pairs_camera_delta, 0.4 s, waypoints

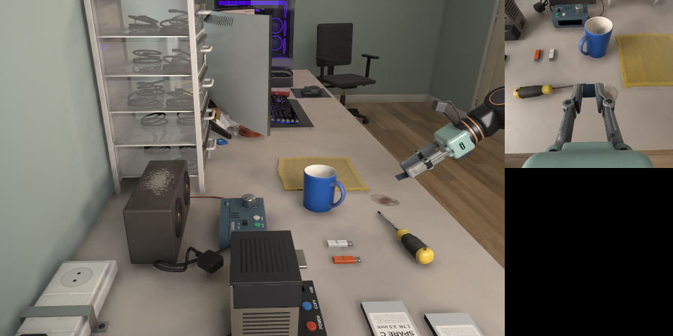R 368 -1 893, -80 56 22, -3 -41 91, 23. Base. Camera 477, 0 -91 -40

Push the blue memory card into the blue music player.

position x=+1 y=-27 z=-11 rotation rx=+0.0 ry=+3.5 rz=-7.1 grip=-23 | base forward=+0 left=+0 turn_left=+0.0
